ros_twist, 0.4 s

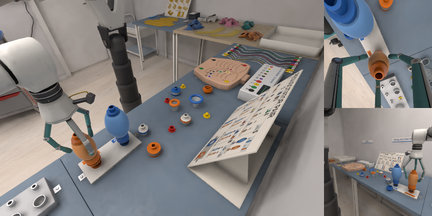R 440 -464 130, 0 0 -100, 56 -83 0, 74, tips 0 -43 199, 37 22 199, -38 22 200. Base. Camera 844 -484 540, -54 52 -67, 73 68 -6

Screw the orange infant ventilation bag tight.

twist: {linear: {x: -0.001, y: 0.002, z: 0.000}, angular: {x: 0.00, y: 0.00, z: 1.79}}
gripper: {position: 0.063}
thumb: {thumb_x: 0.000, thumb_y: 0.014, thumb_z: 0.000}
index: {index_x: -0.010, index_y: -0.007, index_z: 0.000}
middle: {middle_x: 0.010, middle_y: -0.005, middle_z: 0.000}
cmd_vel: {linear: {x: 0.000, y: 0.000}, angular: {z: 0.000}}
